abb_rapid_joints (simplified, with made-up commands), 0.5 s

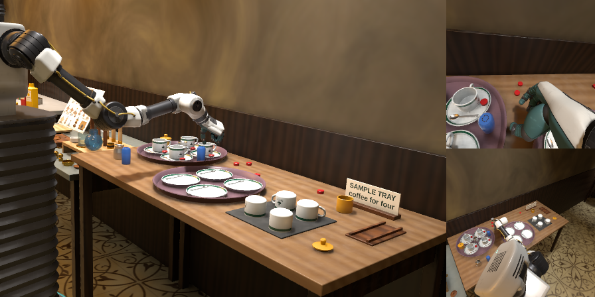R joints 42 19 60 17 -58 39, 679 -403 911, 30 36 -88, 77 -63 0, 27, tips 15 18 124, 15 76 125, 6 44 74, -10 40 66, -22 39 60. Torso joints 369. Base. Camera -837 -1638 1320, 77 60 -22, 62 -78 5
MoveAbsJ [42.4,19.4,60.4,16.5,-57.5,38.7], v10, fine, tool0;
g_MoveTo 26.9;
Set_thumb [15.1,18.0,124.4];
Set_index [15.0,75.9,125.3];
Set_middle [6.4,43.9,74.5];
Set_ring [-9.9,40.1,66.1];
Set_little [-21.7,39.5,59.7];
Set_torso [368.5];
Set_base [0.0,0.0,0.0];

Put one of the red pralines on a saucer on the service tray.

MoveAbsJ [42.1,19.2,61.3,16.1,-58.0,39.1], v50, fine, tool0;
Set_thumb [15.0,18.3,124.6];
Set_index [15.0,75.4,125.6];
Set_middle [6.2,43.9,73.9];
Set_little [-21.5,39.5,59.8];
Set_base [3.1,-40.5,2.7];
